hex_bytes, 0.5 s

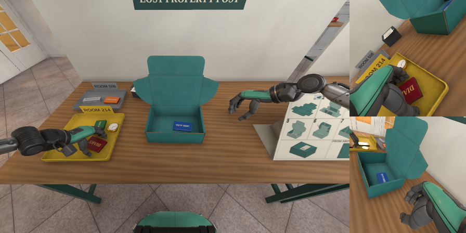R 254 361 346, -24 97 -9, -57 -6 82, 30, tips 15 24 124, 21 69 125, 4 69 125, -13 69 121, -28 72 110. L -346 480 275, 1 100 3, -34 3 -94, 75, tips 14 -1 125, 21 -91 126, 4 -91 125, -12 -91 121, -28 -93 108. Base. Head 0 39. Camera 1278, 0 73 68, 100 0 0

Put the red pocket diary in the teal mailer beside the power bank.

800800800800800800B0F80080080080080080080080080080080080080080080080280080480080080081E8067667FB8008C98018008D17F98008BC8008018B380D800800800800800
